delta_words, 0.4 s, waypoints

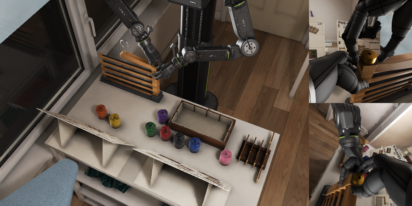R -40 1190 1168, 0 100 0, 71 0 -71, 35, tips 12 16 104, 20 63 105, 5 63 105, -8 34 55, -18 32 50. L -40 1253 1165, -68 64 35, 46 0 89, 21, tips 10 -20 104, 18 -54 106, -1 -54 105, -9 -36 47, -19 -35 42. Base. Camera 1463, -3 79 61, 100 4 0

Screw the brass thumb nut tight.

R right 2 tipaway 0t500500500i500500500m500500500r500500500l501500499 L right 1 down 2 near 1 tipright 1 close 14t506457476i498527487m505520490r500500500l500500500 B500500500
